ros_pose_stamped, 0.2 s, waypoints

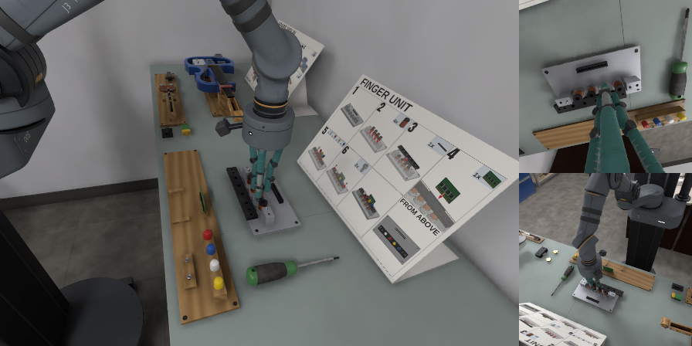R 587 -96 61, 0 1 -100, 51 -86 -1, 19. Base. Camera 405 -547 493, 29 73 -62, 95 -30 8
pose: {position: {x: 0.5873, y: -0.0962, z: 0.0612}, orientation: {x: -0.964, y: -0.265, z: 0.002, w: 0.003}}
gripper: {position: 0.0191}
base: {forward: 0.0000, left: 0.0000, turn_left: 0.000}

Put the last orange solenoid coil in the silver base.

pose: {position: {x: 0.5871, y: -0.0952, z: 0.0592}, orientation: {x: -0.964, y: -0.265, z: 0.002, w: 0.003}}
gripper: {position: 0.0096}
base: {forward: 0.0000, left: -0.0002, turn_left: 0.000}
